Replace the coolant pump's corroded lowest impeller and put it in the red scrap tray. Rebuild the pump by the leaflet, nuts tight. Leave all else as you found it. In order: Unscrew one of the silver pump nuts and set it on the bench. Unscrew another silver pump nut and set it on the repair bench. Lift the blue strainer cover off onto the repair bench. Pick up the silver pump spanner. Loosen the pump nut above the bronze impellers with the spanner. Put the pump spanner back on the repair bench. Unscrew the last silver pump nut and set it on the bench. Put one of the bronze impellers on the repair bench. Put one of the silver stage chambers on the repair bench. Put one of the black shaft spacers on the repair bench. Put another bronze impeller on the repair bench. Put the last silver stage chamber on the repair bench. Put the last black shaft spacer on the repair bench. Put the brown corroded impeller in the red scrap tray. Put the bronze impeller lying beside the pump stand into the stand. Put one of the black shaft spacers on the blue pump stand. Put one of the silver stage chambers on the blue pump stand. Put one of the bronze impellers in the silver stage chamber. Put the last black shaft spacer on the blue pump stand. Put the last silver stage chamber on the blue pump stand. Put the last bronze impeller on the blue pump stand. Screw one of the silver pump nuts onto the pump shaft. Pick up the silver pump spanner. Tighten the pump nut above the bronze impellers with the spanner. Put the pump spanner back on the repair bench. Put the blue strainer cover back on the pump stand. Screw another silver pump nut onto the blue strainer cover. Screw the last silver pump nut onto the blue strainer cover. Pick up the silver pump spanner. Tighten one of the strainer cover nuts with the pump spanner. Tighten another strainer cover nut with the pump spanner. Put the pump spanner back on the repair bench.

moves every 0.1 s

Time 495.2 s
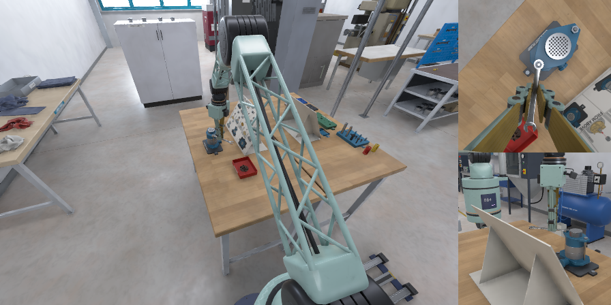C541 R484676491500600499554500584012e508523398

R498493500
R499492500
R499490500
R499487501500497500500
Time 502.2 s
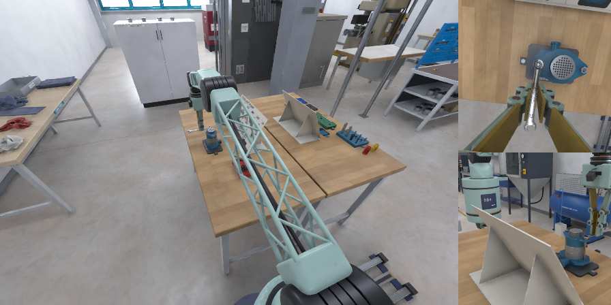C541 R449675518500600500532500405012e489567409

R499502503500507501500
R499501507500514501500
R499501509499517502500
R499501510500518503500
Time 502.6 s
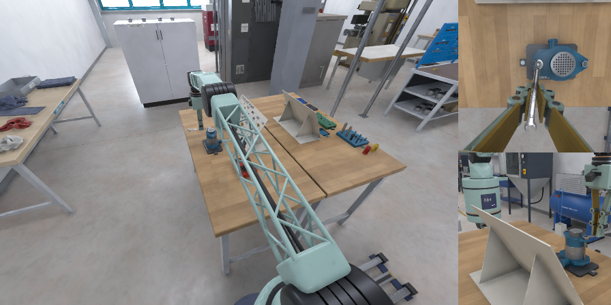C541 R449675520499600499516499401012e489575411

R500501510501518504500
R500501510501518504500
R501501510501519504500
R502501510501519504500
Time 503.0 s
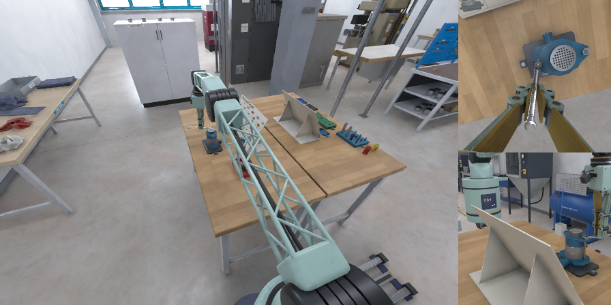C541 R449675524493600500490499401012e492580412

R503501510502518503500
R503501510502518502500
R503501510502519502500
R504501510502519502500
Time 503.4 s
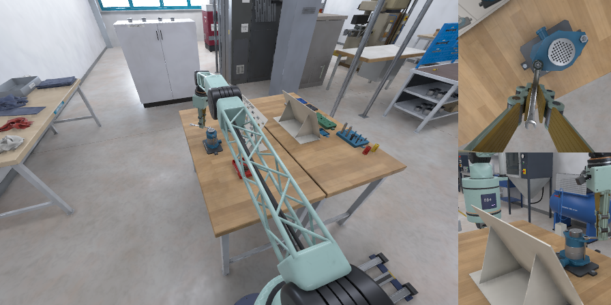C541 R450676528489599504465500406012e495577413

R505500509501518501500
R505500509501518500500
R506500509501519499500
R506500509501519499500
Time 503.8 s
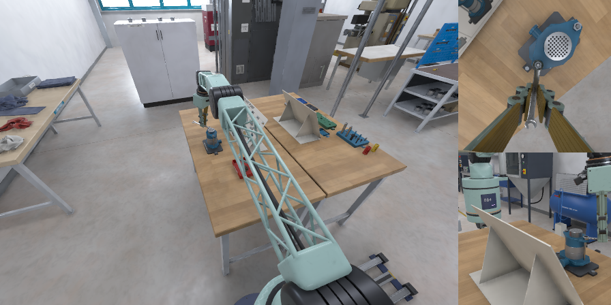C541 R452676531489599507442499419012e496578413

R507500508501518499500
R508500508501518499500
R509500508501519499500
R509500507501519499500
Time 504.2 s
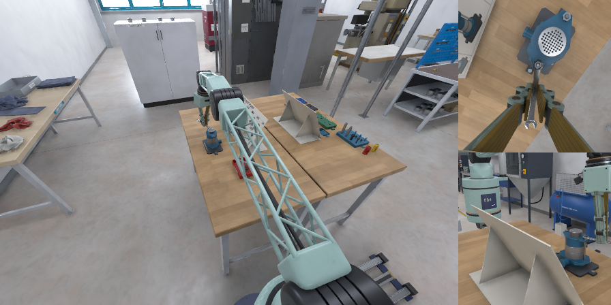C541 R454676534491599509423499436012e496580414

R509500506501518499500
R510500506501518499500
R511500505501519499500
R511500505501519498500
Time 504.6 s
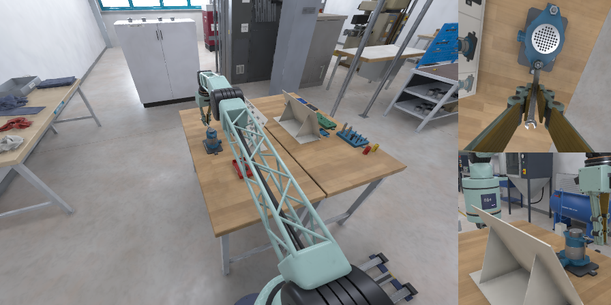C541 R457676535493599511409499458012e497579414

R511500504501519498500
R512500503501519498500
R512500503501518499500
R512500502500518499500
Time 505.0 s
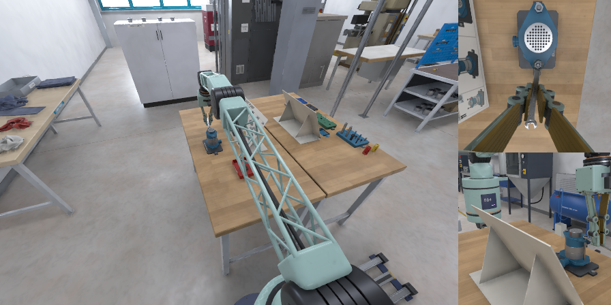C541 R460676537496599513402499480012e497578414

R513500501500519498500
R513500500500519498500
R513500499500519498500
R513500498500518498500
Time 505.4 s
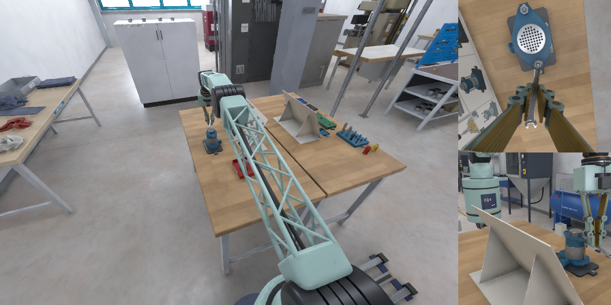C541 R464676537500599513400499508012e498576413

R511499498500514498500
R509499498500510498500
R508500498499508498500
R507500498499507498500
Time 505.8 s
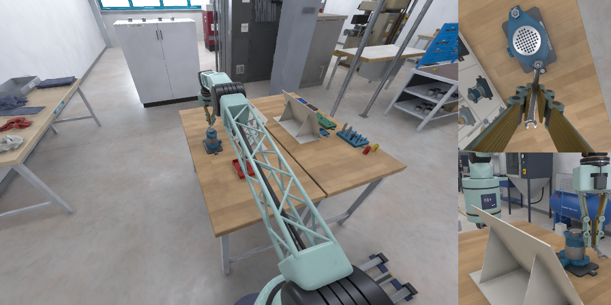C541 R466676536502599513403499523012e498575413

R507499498500507499500
R508499497500509499500
R510500496499513499500
R512500495499516498500
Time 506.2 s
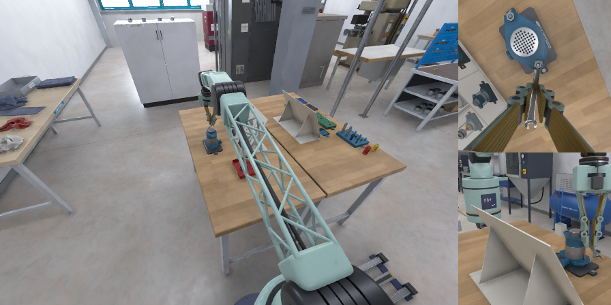C541 R468676536503599513406499534012e498573413

R513499494499518498500
R512499493499518498500
R510499494499514498500
R508499494499510498500
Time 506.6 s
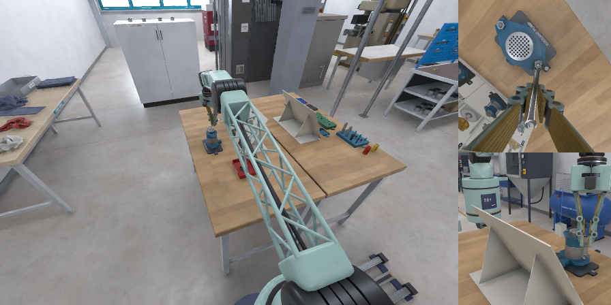C541 R471676535506599512415498553012e498571413

R507499495498508499500
R507499495498507499500
R507499495499507498500
R507499494499509498500
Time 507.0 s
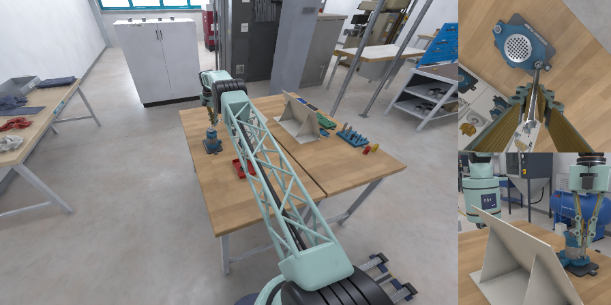C541 R472676534507599511421499561012e499571413

R508499492499513499500
R509499490499516499500
R510499489498518499500
R509499489497518498500
